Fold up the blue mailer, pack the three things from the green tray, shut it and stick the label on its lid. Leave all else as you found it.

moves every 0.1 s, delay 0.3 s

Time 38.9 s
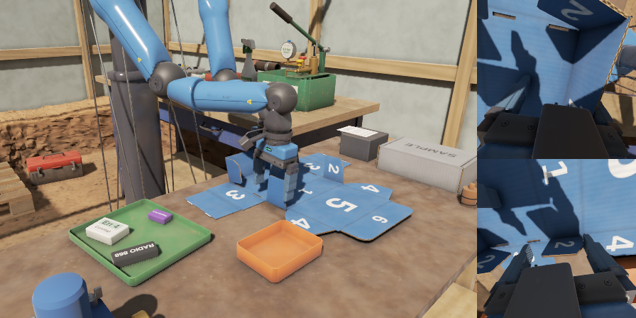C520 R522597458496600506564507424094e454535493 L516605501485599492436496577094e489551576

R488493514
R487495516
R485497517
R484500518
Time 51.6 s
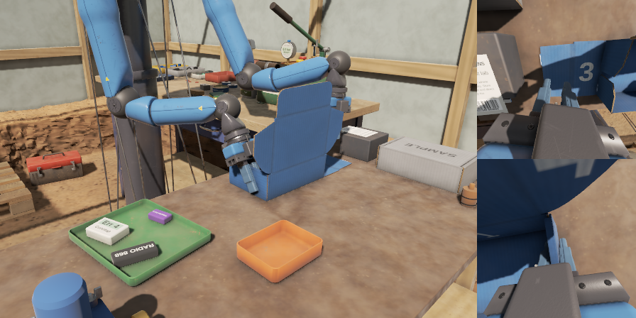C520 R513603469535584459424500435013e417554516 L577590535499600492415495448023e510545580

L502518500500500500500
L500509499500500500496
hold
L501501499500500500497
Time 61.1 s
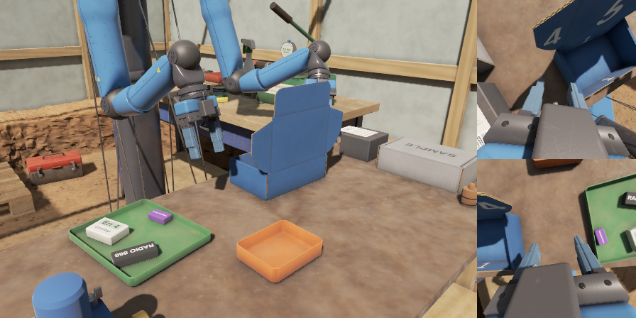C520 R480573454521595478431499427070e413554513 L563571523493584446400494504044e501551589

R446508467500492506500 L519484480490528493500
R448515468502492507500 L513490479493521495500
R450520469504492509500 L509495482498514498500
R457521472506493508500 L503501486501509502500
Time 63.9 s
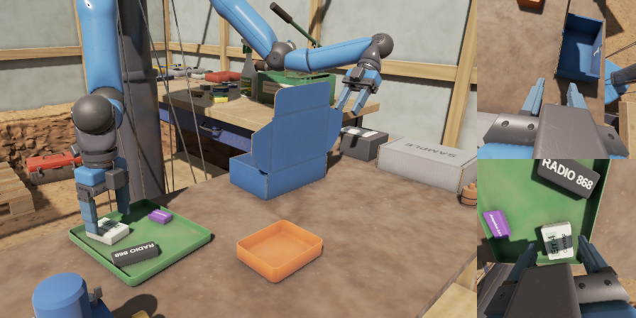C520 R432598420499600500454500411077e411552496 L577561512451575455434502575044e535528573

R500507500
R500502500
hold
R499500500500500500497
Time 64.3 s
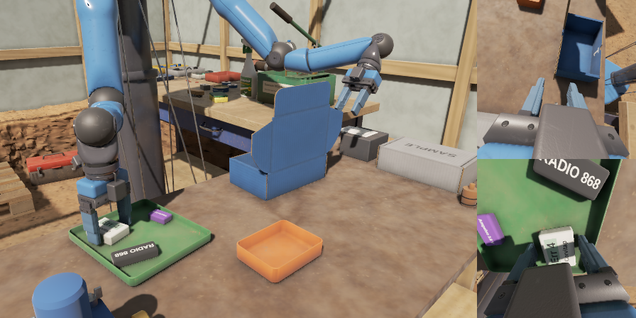C520 R432604420500600500454500411077e411552497 L577561512451575455434502575044e535528573

hold
R500500500
hold
R500500500500500500497
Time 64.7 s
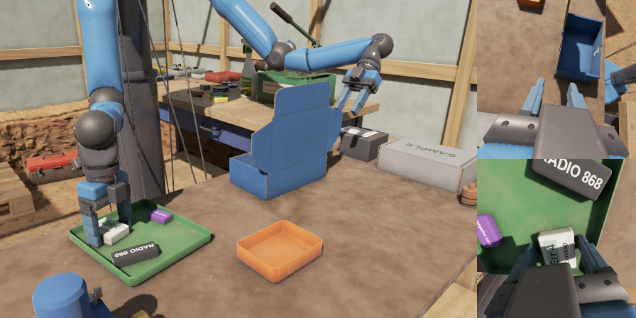C520 R432605420500600500454500411077e411552497 L577561512451575454434502575044e535528573

hold
R500499501500500500497
hold
R500500500500500500497
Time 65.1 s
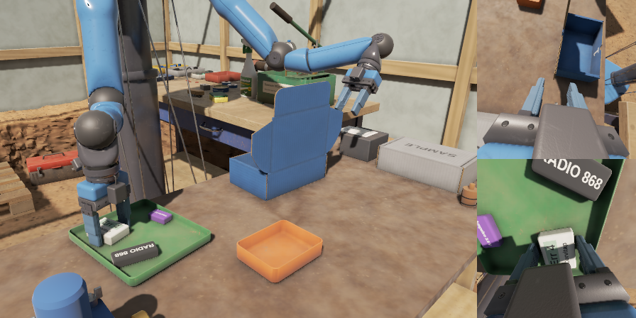C520 R432605420500600500454500411071e411552497 L577561512451575455434502575044e535528573

hold
R500500500500500500497
hold
R500499500500500500497
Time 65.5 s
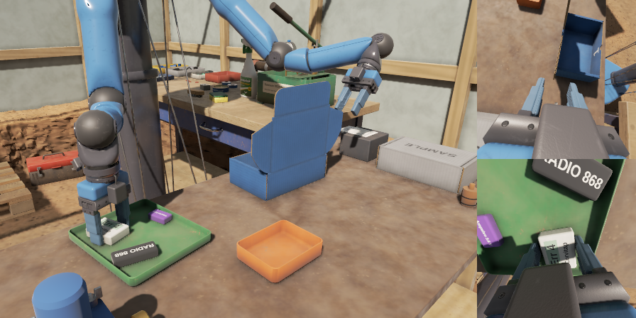C520 R432605420500600500454500411065e411552497 L577561512451575454434502575044e535528573

hold
R499500500500500499497
hold
R500500501500500500497
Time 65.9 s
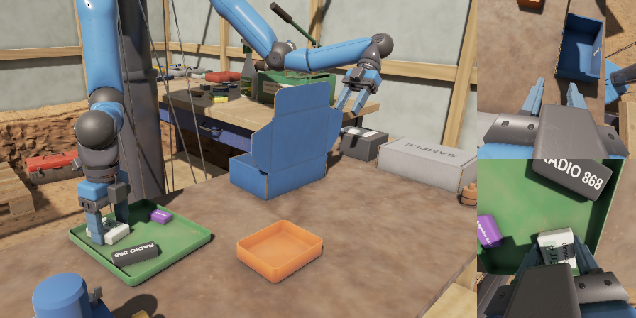C520 R432605420500600500454500411059e411552497 L577561512451575455434502575044e535528573

hold
hold
hold
R506477505
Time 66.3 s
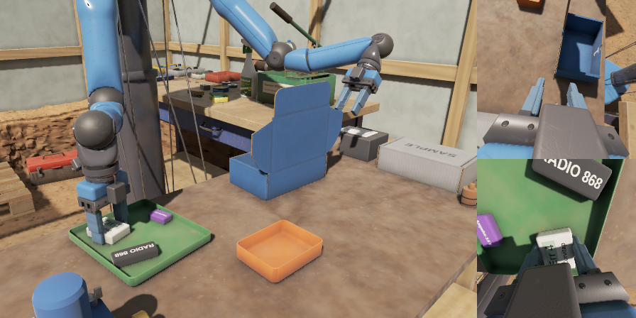C520 R432605420500600500454500411055e411552497 L577561512451575455434502575044e535528573

R515457511500501500500
R528461520500503500500
R539474530500505500500
R545485535500506500500
R547491535500506500500
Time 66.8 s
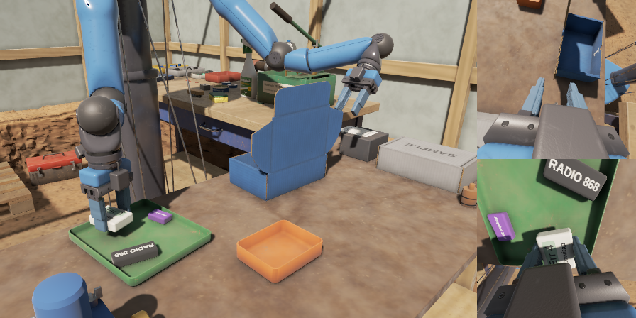C520 R435596422500600500453500412055e412552498 L577561512451575455434502575044e535528573

R547493536499507499500
R548493536499507498500
R548493536499507497500
R548492536499507497500
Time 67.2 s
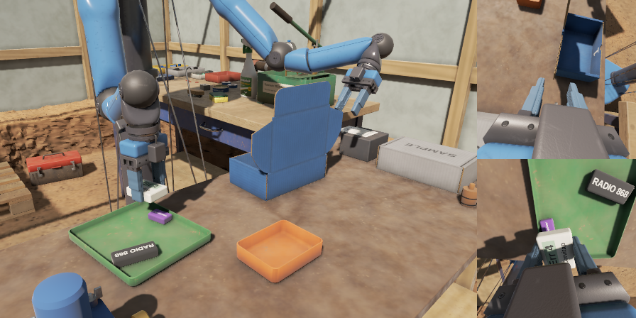C520 R451589434500600499447499415055e415553503 L577561512451575455434502575044e535528573

R548492537500507497500
R548492536500507497500 L500500500
R548493536500507498500
R548493536501506498500
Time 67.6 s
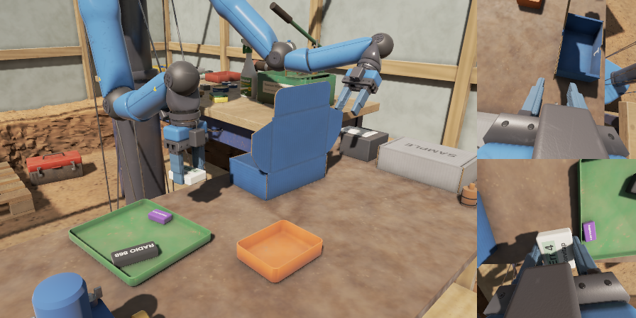C520 R474586452502600497437499422055e418553507 L577561512451575455434502575044e535528573

R548492536502506499500
R548493536502507500500
R546493535502506500500
R542493532502505501500
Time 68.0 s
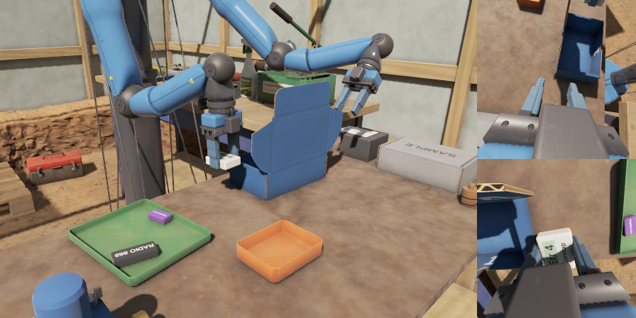C520 R494583468504600497430501429055e427551507 L577561512451575455434502575044e535528573

R531495524501503502500
R520499515501501502500
R511504508501500501500
R505507504
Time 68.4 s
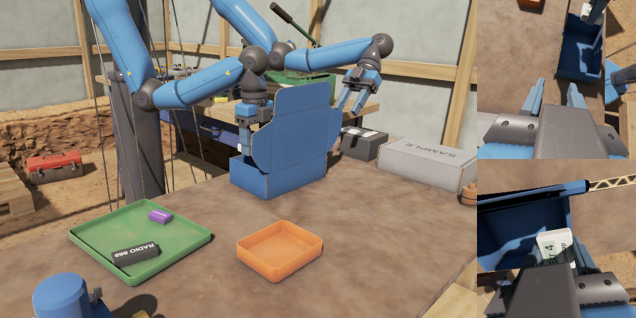C520 R514580483503600499423501436055e440547508 L577561512451575455434502575044e535528573

R501505502
hold
hold
R500520500
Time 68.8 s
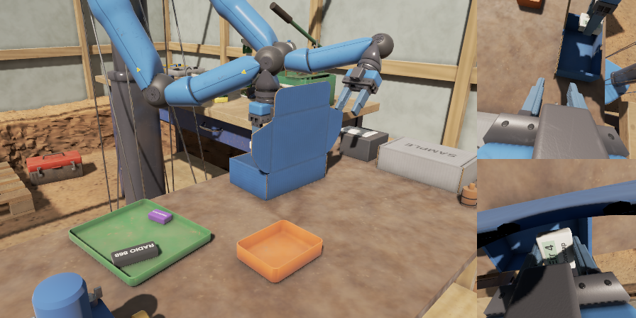C520 R520581488500600500423500436055e445545509 L578561512451575455434502575044e535528573

R500540500
R499546500
R500540500500500500500
R500529500
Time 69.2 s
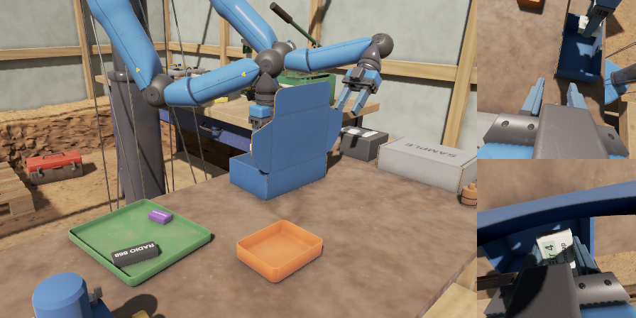C520 R520585488501600500423500436055e445545509 L577561512451575454434502575044e535528573

R500517500500500500512
R499507500
hold
R499500500
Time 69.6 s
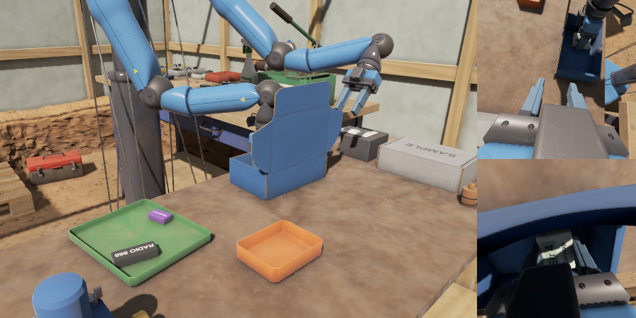C520 R520603488500600500423500436055e443546509 L577561512451575455434502575044e535528573

hold
hold
hold
hold
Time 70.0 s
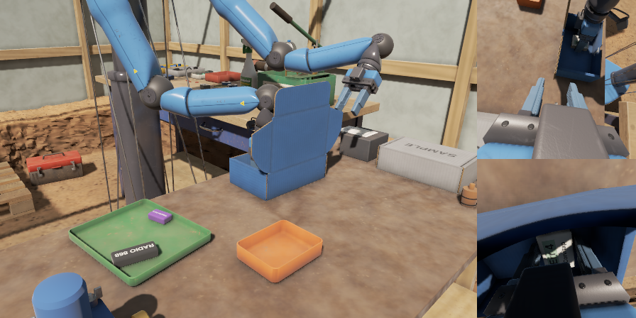C520 R520605488500600500423500436067e443546509 L577561512451575454434502575044e535528573

R500474500
R499449499
R491444495
R480453490500501499497
R466469482499509496500
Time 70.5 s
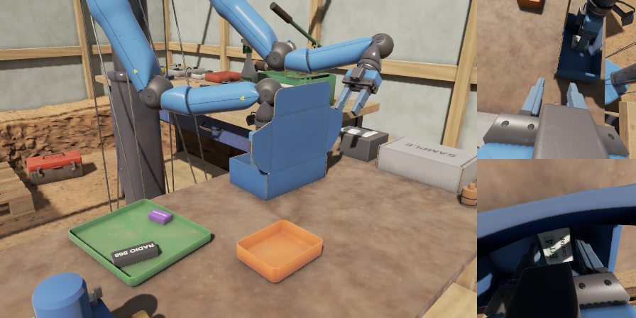C520 R520601488500600500423500436067e443546509 L577561512451575455434502575044e535528573

R455485475498519493500
R449496469498526494497
R449500465499529497500
R453503461500529499500
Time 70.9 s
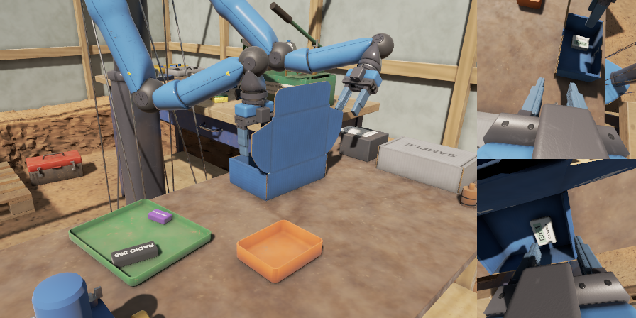C520 R509580482505600499417503444064e438548508 L578561512451574454434502575044e535528573

R457504458501530500500
R460504454501530500500
R462503452501530501500
R462503451502530502500
